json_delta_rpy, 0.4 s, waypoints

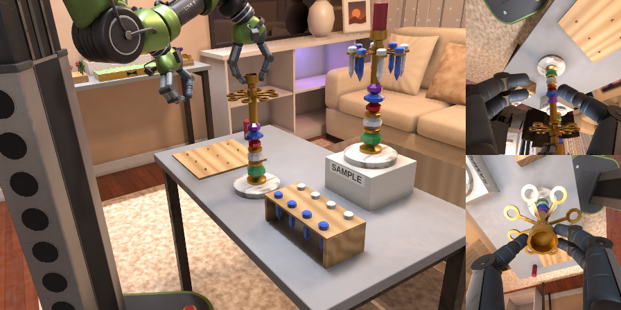R 406 145 331, -1 -1 -100, -97 -25 1, 36, tips 0 -29 146, 12 24 147, -12 24 147. L 218 181 268, 31 -14 -94, 42 91 0, 36, tips 0 27 129, 12 -26 131, -12 -26 131. Base. Camera 379 -888 538, -3 92 -39, 100 1 -7

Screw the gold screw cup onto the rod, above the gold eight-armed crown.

{"right": {"position": {"x": 1.7, "y": 0.4, "z": 0.1}, "rotation": {"roll": 0.3, "pitch": -0.4, "yaw": -50.3}, "grip": 0.16, "thumb": {"thumb_x": 0.0, "thumb_y": 3.0, "thumb_z": -0.3}, "index": {"index_x": 0.0, "index_y": -2.2, "index_z": -0.5}, "middle": {"middle_x": 0.0, "middle_y": -2.5, "middle_z": -0.4}}, "left": {"position": {"x": 0.5, "y": 0.3, "z": -0.2}, "thumb": {"thumb_x": 0.0, "thumb_y": 0.4, "thumb_z": 0.0}, "index": {"index_x": 0.0, "index_y": -0.3, "index_z": 0.1}, "middle": {"middle_x": 0.0, "middle_y": -0.4, "middle_z": 0.0}}}
